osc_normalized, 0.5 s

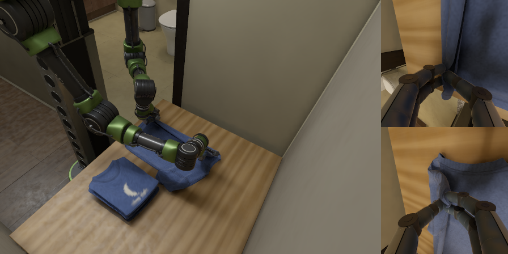R 604 31 62, 1 50 -86, 10 -86 -50, 0, tips 0 -4 145, 12 10 145, -12 6 148. L 298 80 44, 1 54 -84, -12 -83 -54, 0, tips 0 7 146, 12 -7 148, -12 -6 148. Base. Camera 823 -590 903, -29 62 -73, 85 51 9

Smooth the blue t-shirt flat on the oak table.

[0.001, -0.021, -0.009, 0.015, -0.004, 0.021, 0.99, 0.000, 0.000, 0.000, 0.000, 0.000, 0.000, 0.000, 0.000, 0.000, 0.003, -0.014, -0.004, 0.017, 0.014, -0.015, 1.00, 0.000, -0.059, -0.043, 0.000, 0.048, -0.029, 0.000, 0.042, -0.029, 0.000, 0.000, 0.000]
